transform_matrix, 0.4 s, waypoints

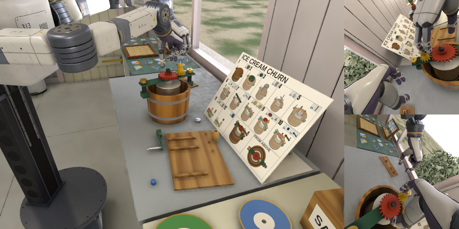R 570 140 1024, 0 0 -100, 32 95 0, 76, tips 15 3 125, 23 92 126, 6 96 125, -10 40 66, -22 39 60. L 591 319 1012, 0 0 -100, -91 41 0, 34, tips 15 -22 124, 24 -71 125, 6 -71 126, -10 -40 66, -22 -39 59. Base. Camera 724 -758 1341, -13 84 -53, 99 15 0
right matrix: -0.947 0.321 0.003 0.570 0.321 0.947 -0.004 0.140 -0.004 -0.003 -1.000 1.024; gripper: 0.076; thumb: 0.015 0.003 0.125; index: 0.023 0.092 0.126; middle: 0.006 0.096 0.125; ring: -0.010 0.040 0.066; little: -0.022 0.039 0.060
left matrix: -0.405 -0.914 0.002 0.591 -0.914 0.405 0.000 0.319 -0.001 -0.001 -1.000 1.012; gripper: 0.034; thumb: 0.015 -0.022 0.124; index: 0.024 -0.071 0.125; middle: 0.006 -0.071 0.126; ring: -0.010 -0.040 0.066; little: -0.022 -0.039 0.059
base: 0.000 0.000 0.000

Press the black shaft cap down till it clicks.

right gripper: 0.043; thumb: 0.015 0.021 0.125; index: 0.023 0.078 0.126; middle: 0.006 0.076 0.125; little: -0.021 0.039 0.060
left thumb: 0.015 -0.022 0.125; little: -0.021 -0.039 0.059
